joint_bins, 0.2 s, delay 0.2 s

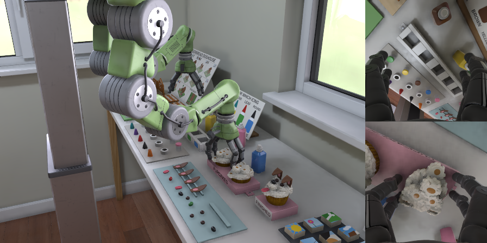R joints -31 -19 58 59 139 120 54, 410 1 34, 0 0 -100, -44 90 0, 85, tips 18 -48 147, 18 53 147, -18 52 147, -18 -49 147. L joints 36 -9 72 48 123 143 -133, 437 454 162, 0 0 -100, 76 -65 0, 126, tips 18 74 147, 18 -74 147, -18 -74 147, -18 74 147. Torso joints 791. Base. Camera -118 -1010 639, 32 87 -37, 94 -35 -2

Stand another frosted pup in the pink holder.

128 125 133 130 125 134 124 164 128 129 127 128 125 129 128 128 128 128 128 128 128 128 128 128 128 128 128 255 128 128 128 128 128 128 128 128 128 128 128 128 128 128 128 128
